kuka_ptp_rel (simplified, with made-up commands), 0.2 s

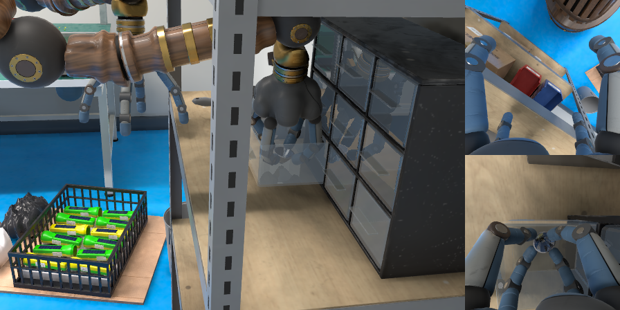R joints -18 32 23 73 6 -99 43, 781 -104 46, 8 30 -95, 73 -67 -14, 40, tips 0 -28 177, 26 -1 177, 0 32 179, -25 -2 177. L joints 63 38 -104 118 43 -96 47, 493 96 47, -1 -16 -99, -99 15 -2, 195, tips 0 110 179, 110 0 179, 0 -110 179, -110 0 179. Torso joints 591. Camera 509 -995 479, 17 88 -44, 98 -17 4

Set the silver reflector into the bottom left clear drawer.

R: PTP_REL {A1 -0.28, A2 -0.42, A3 -0.49, A4 1.28, A5 -0.64, A6 -0.03, A7 -0.01}
R: GRIP(48.6)
R: SET_thumb({thumb_x 0.0, thumb_y -2.2, thumb_z 0.5})
R: SET_index({index_x 1.6, index_y 0.4, index_z 0.4})
R: SET_ring({ring_x -1.1, ring_y 0.2, ring_z 0.4})
L: PTP_REL {A1 0.08, A2 0.00, A3 -0.08, A4 0.09, A5 -0.03, A6 -0.01, A7 0.03}
